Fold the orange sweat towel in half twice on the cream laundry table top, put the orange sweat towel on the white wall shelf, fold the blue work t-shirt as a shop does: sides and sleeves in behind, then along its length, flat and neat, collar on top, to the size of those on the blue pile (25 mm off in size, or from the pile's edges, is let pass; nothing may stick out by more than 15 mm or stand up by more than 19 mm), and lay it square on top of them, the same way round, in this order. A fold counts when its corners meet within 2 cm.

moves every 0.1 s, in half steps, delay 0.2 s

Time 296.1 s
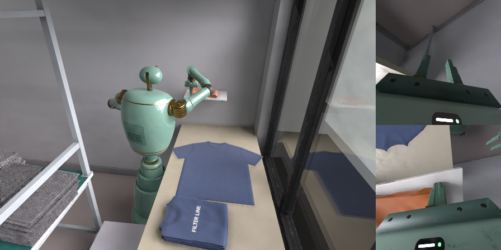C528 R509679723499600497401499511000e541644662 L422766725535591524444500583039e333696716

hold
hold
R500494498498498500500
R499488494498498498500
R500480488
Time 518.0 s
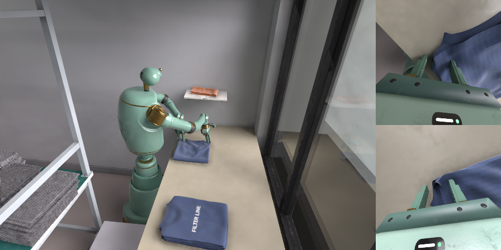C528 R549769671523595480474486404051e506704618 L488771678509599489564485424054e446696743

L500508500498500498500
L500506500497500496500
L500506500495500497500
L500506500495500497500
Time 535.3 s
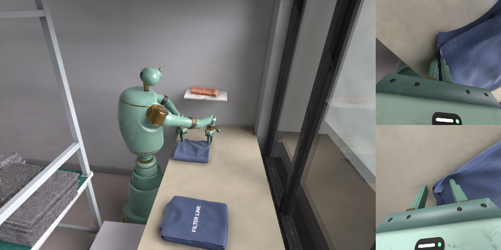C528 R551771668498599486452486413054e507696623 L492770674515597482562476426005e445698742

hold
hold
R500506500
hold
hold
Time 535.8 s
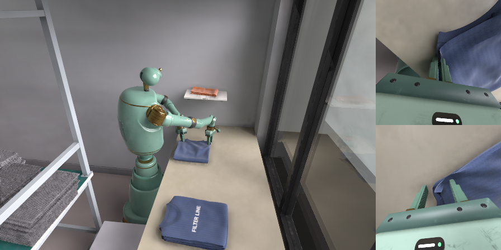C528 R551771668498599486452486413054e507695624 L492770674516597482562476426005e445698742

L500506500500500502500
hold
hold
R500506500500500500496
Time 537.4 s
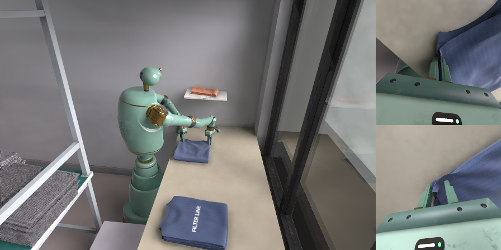C528 R550771666495598481452481414026e506694626 L492770674515597482563477426005e445698742

R499506494
hold
hold
R500506498500500500494
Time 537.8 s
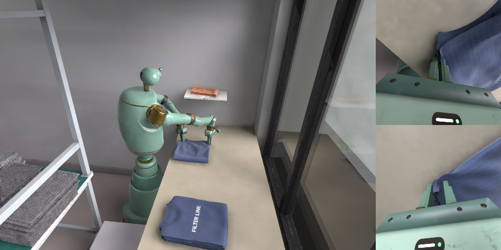C528 R549771665495598479453479414025e505691629 L492770674515597482563477426005e445698742

R499506496
R497508492500500500493
R497508492
R497508490500500500492
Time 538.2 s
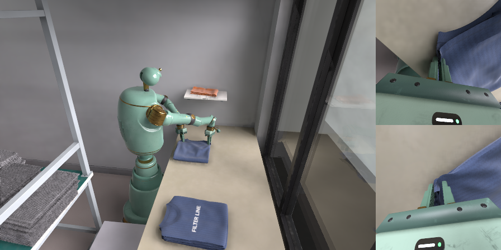C528 R549771665495598479453479414016e505691628 L492770674515597482563477426005e445697742

R497508490500500500492
R497508490
hold
hold
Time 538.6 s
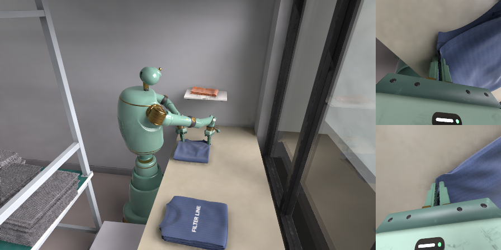C528 R549771664495598479453479414007e507696623 L492770674515597482563477426005e445697742

hold
Re504518489
hold
hold
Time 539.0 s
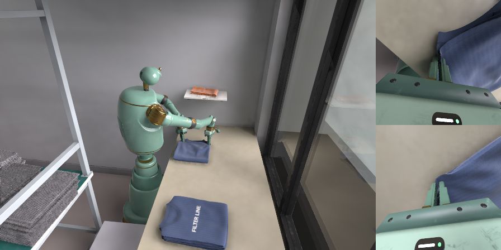C528 R548771664495598479453479414007e507697621 L492770674515597482563477426005e445697742

hold
hold
R499508496500502500515
R502510502
R505508505
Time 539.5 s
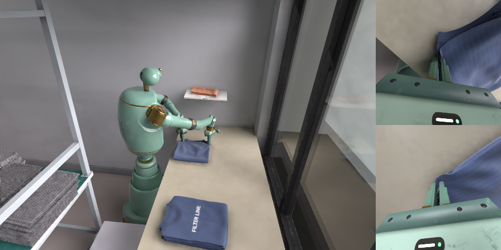C528 R549771664495598479453479414007e508698621 L492770674515597482563477426005e445698742

hold
R502506500500500500490
R497506494500500500490
R495506491500500500491
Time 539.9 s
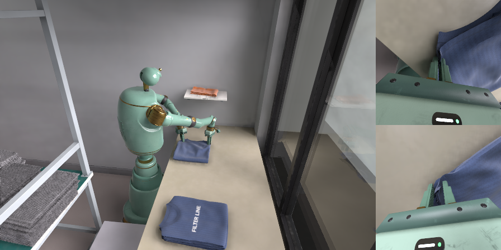C528 R549771664494598479452479415022e507694625 L492770674515597482563477426005e445698742

R497508490500500500493
R499508494500500500495
R499508496
hold
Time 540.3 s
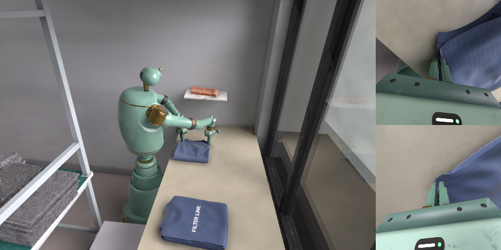C528 R548771664494598479453479414005e508698621 L492770674515597482563477426005e445698742

hold
hold
R499504494502500500500 L500502498504502499500
R499498492 L499494494506502499500
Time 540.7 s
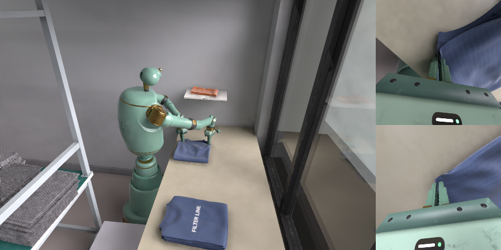C528 R548771664494598479453479414005e508698621 L492770674515597482563477425005e445698742

R498488488504498499500 L499486490510504497500
R498478484506498501500 L498476486512508496500
R495472480508498501500 L498468484514508496500
R495466479508496501500 L497466480516508496500
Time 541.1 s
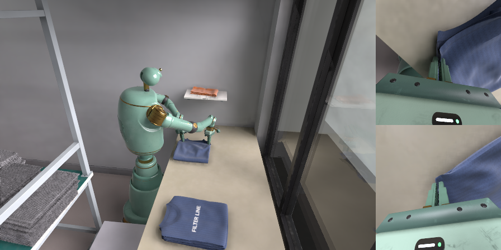C528 R548768662495598483454482413005e509704613 L492767672517598488559480422005e448696741

R497464476508496501500 L497466480516508496500
R497466476508496501500 L497464478512508498500
R497468476506494499500 L497464476508508501500
R497468476506494497500 L496466474506506501500
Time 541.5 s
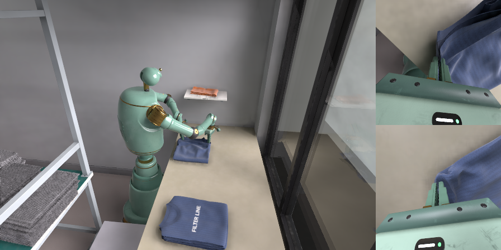C528 R547761657495599489456488411005e511709603 L491760668519598497554487417005e456692737

R498466474506494497500 L496468472504506501500
R498468472508494497500 L496468472504506501500
R496468472508494497500 L498466472504506499500
R496470474506494499500 L498468472504506499500
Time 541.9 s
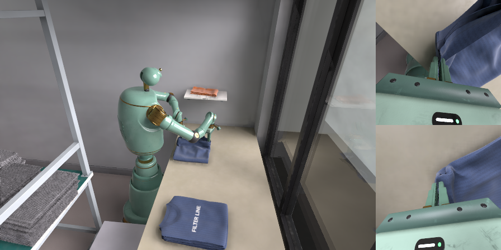C528 R547754652498600494460494409005e512711594 L490753662519598500551490414005e462687732

R497472476506494499500 L496472474504506501500
R497476478506494497500 L497476478504504501500
R497482482 L497482482
R498488488502498500500 L498488488502502500500
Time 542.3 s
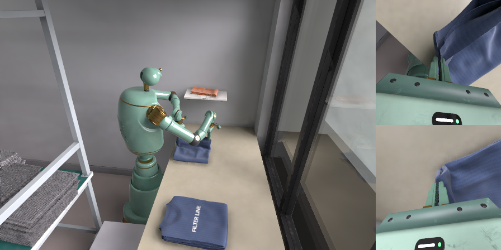C528 R546748647500600499464499407005e513711586 L490746657519598502547493412005e467682727

R499494494 L499494494
hold
hold
R498498500
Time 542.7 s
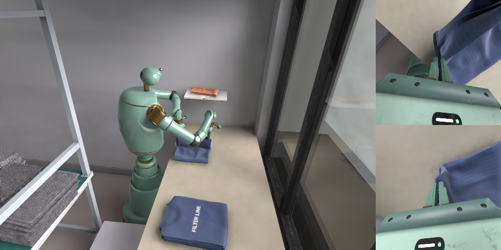C528 R546747645500600500465500406005e514711584 L490745655519598503546493412005e469680725

hold
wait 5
R499492494 L497492492500502500500
R498486488502498498500 L498484486
R497478480e513484468 L497476476502504502500
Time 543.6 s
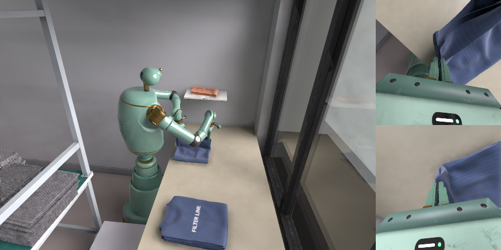C528 R546746645500600500465500406005e514711583 L490744654519598502546493411005e469680724

R496470474504498499500 L495470468504506501500
R497462468 L497464462504506501500
R497458466504498499500e522466454 L496458460504506499500
R495454466504496499500e523458450 L494456460504506499500
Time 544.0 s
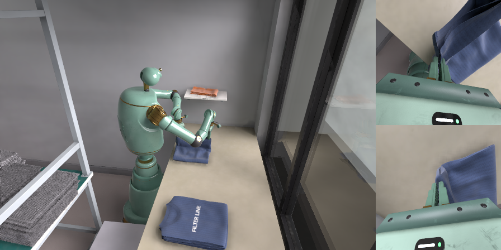C528 R546741641501600502466502406005e517707575 L489739649518598504543495410005e473674718

R495454466 L495454462504506501500
R497454466502498500500 L497454466504506501500
R497452468504496499500 L497454468504506501500
R498452470504496499500 L498454470504506501500e509466466
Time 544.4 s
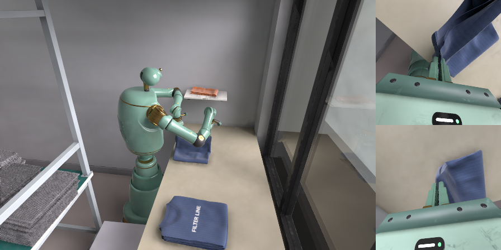C528 R545732633502600504468505405005e521699565 L488730641518598506539498408005e477665709

R500452470504498499500 L498452474504506499500
R500452472502498500500 L499452478504508499500
R498452474502496500500 L501454480504508501500
R498452474504498499500 L501452482504508499500
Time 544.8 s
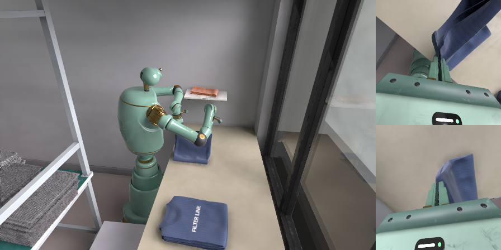C528 R545722627503600507470508405005e523692558 L488720635519598508535501406005e479657702

R501450476 L502450484506508497500
R503448477502502500500 L504448485506510497500
R505446477504502499500 L506448485504510497500
R507446479504504499500 L508446487504510497500e496470486
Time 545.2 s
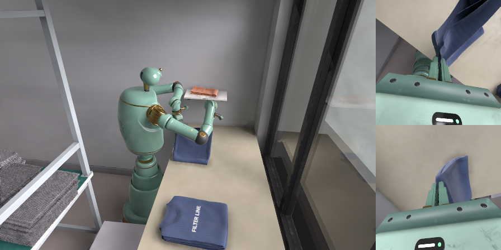C528 R545711621503600509470510405005e524684552 L489709631520597511529504404005e479648697

R507446479 L508446489504510497500
R507446479502502498500 L511448490504510497500
R509448480504502497500e501456478 L513448492504510497500
R509452478504504499500e496454472 L513450492503512495500
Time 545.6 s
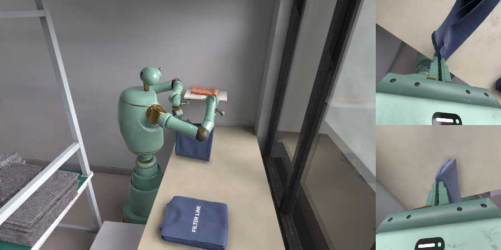C528 R547698616504599512468512406005e524675548 L491696628523597512521507402005e477641695

R508456475504506499500 L514456496505514495500
R510456474506510497500 L518458497507520493500
R510460472508514497500 L520460501509524493500
R510462470508516497500 L523462505511526492500
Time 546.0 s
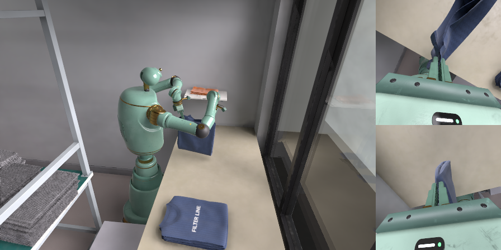C528 R549690611506599514465515408005e523667542 L494688627527596512513509401005e476636693

R510464470508518497500 L525464504511526490500
R510468472508516497500 L525468504509524491500
R508474475506512497500 L523474507507520493500
R507480479504510497500 L517482506505516495500
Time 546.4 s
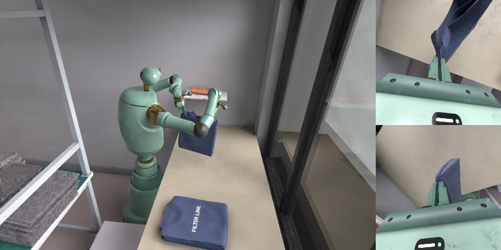C528 R552682605510598519454521414005e520663537 L500680628535593513494516402005e475634693

R506486485502508498500 L511488504505512495500
L505492503
hold
hold
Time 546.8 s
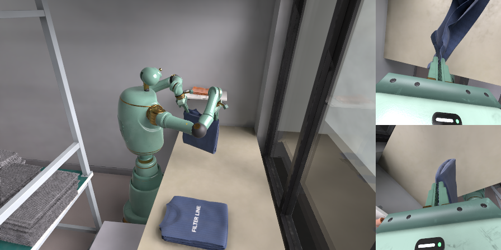C528 R553678601513597521449524418005e518662534 L503676629540591513484521403005e476635694

L500500500
hold
hold
hold
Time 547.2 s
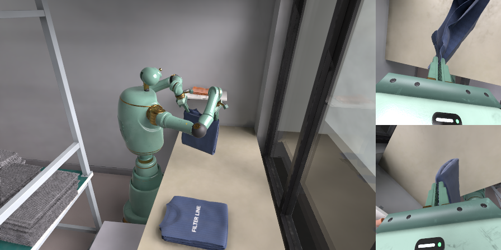C528 R553678601513597520449524417005e518662534 L503676629540591513484521403005e476635694

hold
hold
hold
hold
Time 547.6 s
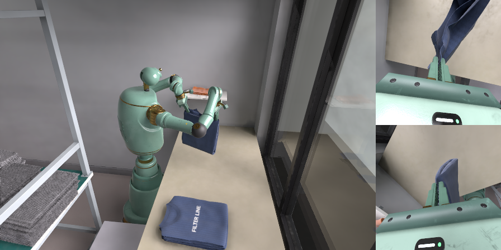C528 R553678601513597520449524417005e518662534 L503676629540591513484521403005e476635694

hold
hold
hold
hold
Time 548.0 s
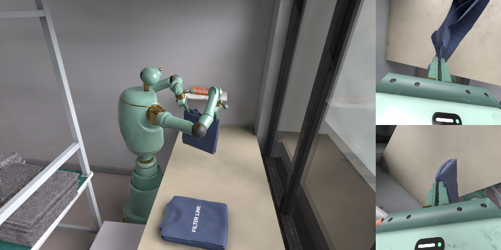C528 R553678601513597520449524417005e518662534 L503676629540591513484521403005e476635694

hold
hold
hold
B501500495
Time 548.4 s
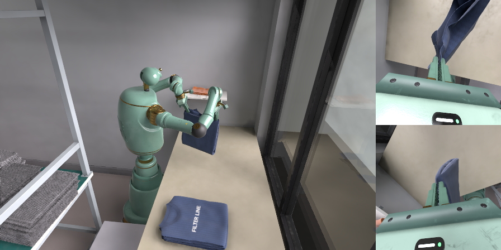C528 R553678601513597520449524417005e518662534 L503676629540591513484521403005e476635694

B502499487
R500498498 B503497477
B504496468
B505496459
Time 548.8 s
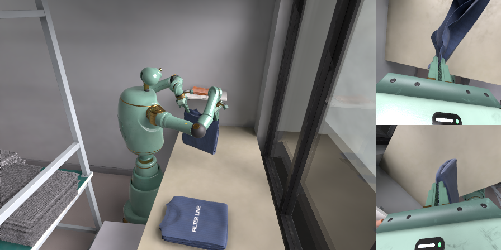C528 R553678598513597520447524419005e516662530 L504676627540591512482521404005e479635691

B507495450
B508494443
B508494437
B509493431
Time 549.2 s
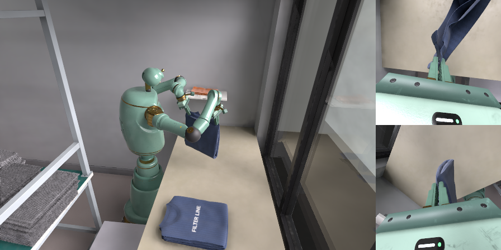C528 R551678578516597518436524427005e504662516 L506676614542591506469521407005e491635680

B510492425
B510492422
B510492420
B510491419
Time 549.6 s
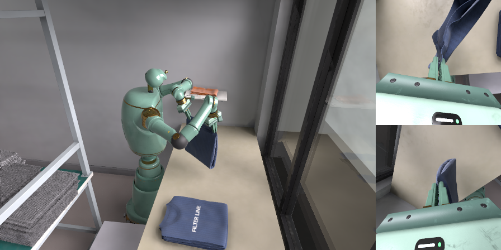C528 R543678549519597514422524442005e482662498 L507676593542591498450521416005e506635661

B510491419
B510492420
B510492423
B510492426
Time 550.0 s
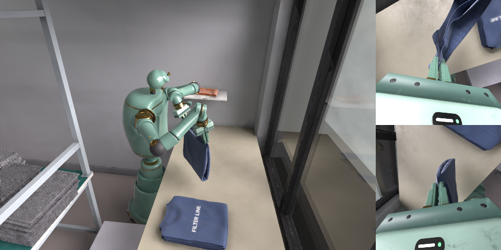C528 R525678518522597509410524463005e454662483 L501676570540591488431521430005e517635636

B509493431
B508493437
B508494443
B507495450
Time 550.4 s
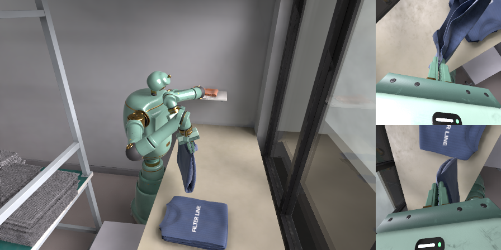C528 R504678496524597504405524483005e428662477 L492676551537591479418521447005e522635613

B505496459
B504497468
B503498477
B502499487
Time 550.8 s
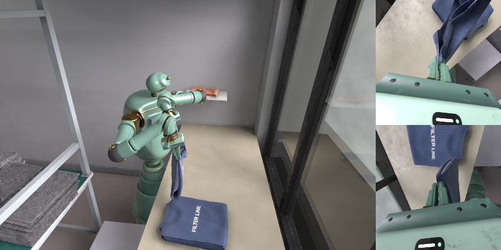C528 R488678484524597501403524496005e412662476 L484676540533591474411521459005e522635599

hold
hold
hold
hold
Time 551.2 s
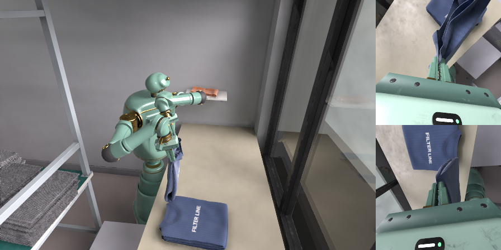C528 R484678481524597500403524500005e409662476 L482676538532591473410521462005e522635596

hold
hold
hold
hold
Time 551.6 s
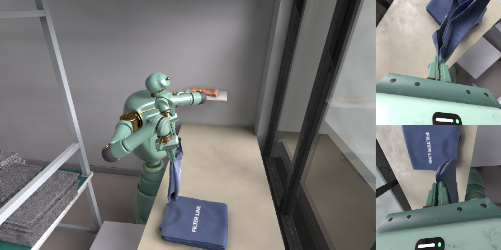C528 R484678481524597500403524500005e409662476 L482676538532591473410521462005e522635596

hold
hold
hold
hold
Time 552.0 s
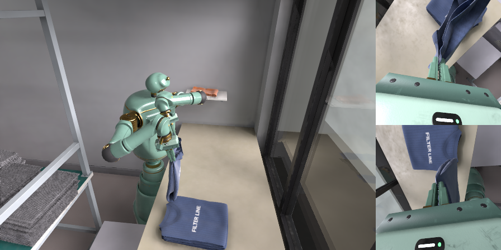C528 R484678481524597500403524500005e409662476 L482676538532591473410521462005e522635596

hold
hold
hold
hold
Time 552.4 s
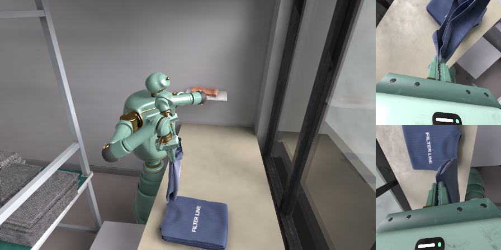C528 R484678481524597500403524500005e409662476 L482676538532591473410521462005e522635596

hold
hold
hold
hold
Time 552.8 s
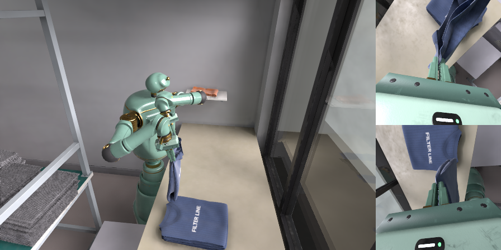C528 R484678481524597500403524500005e409662476 L482676538532591473410521462005e522635596

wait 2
R505498495500500498500 L507498495500502498500
R512498488499502494500 L515498490499504494500
R521498481497504490500 L526500482497506492500
R527498476496504488500 L533498475497510490500
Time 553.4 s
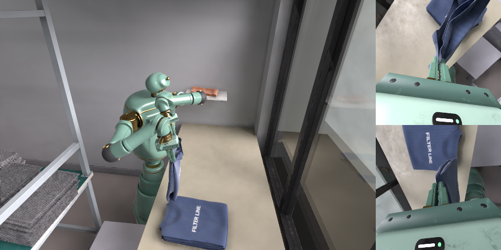C528 R485678480525597500403525500005e410663476 L483676537533590473410522463005e522635596

R534498469496504486500 L540498470496512486500
R539498464496504484500 L546498467496512484500
R539498464495504482500 L547498465496514484500
R539498464495504480500 L547498465496514484500e512546496
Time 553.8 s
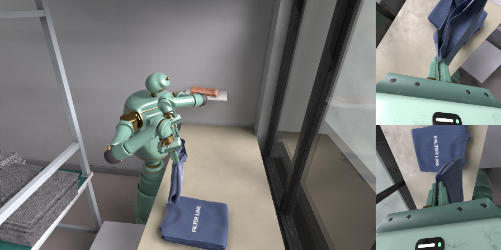C528 R492678474533594497406533502005e413666476 L490676532538587468409529469005e524641596

R539498464495504482500 L547498465496514484500
R539498462495506482500 L547498463495514482500
R539498462495506482500 L547498463493514483500
R539498464495504482500 L545500465494514485500
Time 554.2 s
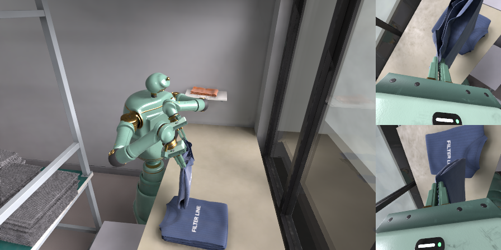C528 R500678466544589494411545503005e418671476 L501676523544581462410538477005e526650595

R539496464493504481500 L547498465496514484500
R541498466493506481500 L547498465496514484500
R540498466495506482500e528526510 L545498465493514483500
R539498464495504482500 L545498465493514483500
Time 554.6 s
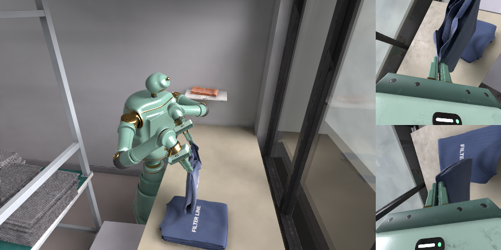C528 R509678458555583489417556504005e423676478 L512676515548575455413547485005e527659594

R539498464495504482500 L545498465494514485500
R537498464495506482500 L545500463494514485500
R537498464494508485500 L545498463492516485500
R538498466494508485500 L545498465492518485500
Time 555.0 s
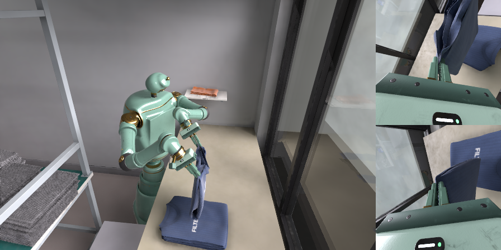C528 R519679449565574485425566506005e429680480 L523676506552567447419557492005e528664595

R540500466494508487500 L545500465492518485500
R540500466496508486500 L543502463492518485500
R537500464496508486500 L543502463492518485500
R535500465494508485500 L543502465492518485500
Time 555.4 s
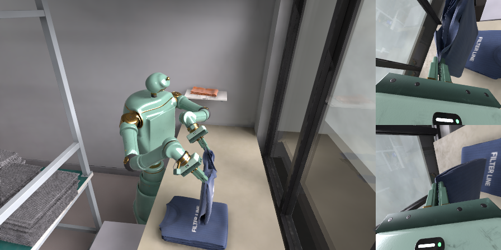C528 R526679442570568480431572507005e435681482 L532677499552559438424565498005e531665598

R536502467494506485500 L543502465492516485500
R538502466494506487500 L543502465492516485500
R538502466496508486500 L543502465492518485500
R538504466496508486500 L543504465492518485500e505494507
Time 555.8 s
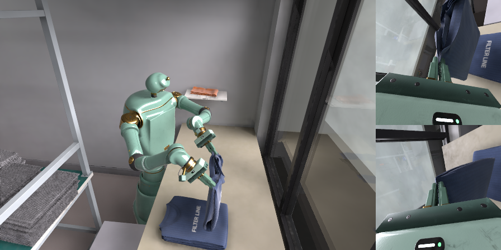C528 R534680435575561475439579508005e441681484 L542678491550550430431573503005e532666599

R538504466494508487500 L543504465492518485500e505476505
R536504467494508487500 L542502468492518485500e502472500
R532504469496508486490 L538504470492516487500e495478495
R527500474496506488500 L530504473492514489500e489470492
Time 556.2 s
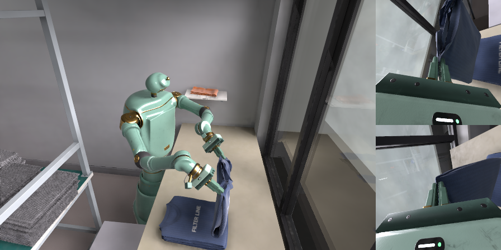C528 R543682427579553469446584508005e448679486 L552680484546541421440580508005e533662599

R519498481497506490500 L523500480495510493500e486468488
R514498488497504492500 L517496489497508494500e489472494
L507496495e493484495
Le498494498
